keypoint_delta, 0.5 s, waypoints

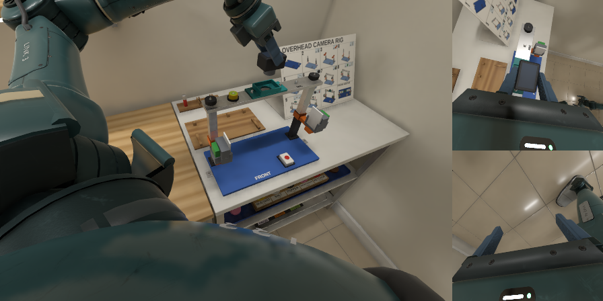R 333 897 -241, 1 100 -1, -100 1 3, 110. L 109 180 464, 58 78 24, 39 -1 -92, 41. Base. Head 43 49. Camera 1326, 0 75 66, 100 0 0

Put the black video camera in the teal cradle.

R500500500501500500501500500 L505534507497499510505499492 B500500500
